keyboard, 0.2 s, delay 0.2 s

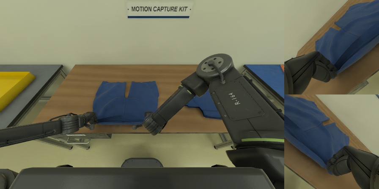R 31 572 233, 0 100 -7, 0 7 100, 0, tips 13 35 104, 19 43 106, 4 41 106, -10 38 102, -24 40 92. L -293 572 232, 0 100 -7, 0 -7 -100, 0, tips 13 -33 104, 19 -44 106, 4 -41 106, -11 -38 103, -24 -40 92. Base. Head 0 52. Camera 1441, 0 78 62, 100 0 0

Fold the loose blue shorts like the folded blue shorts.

R> f12 s2 L> f11 s2
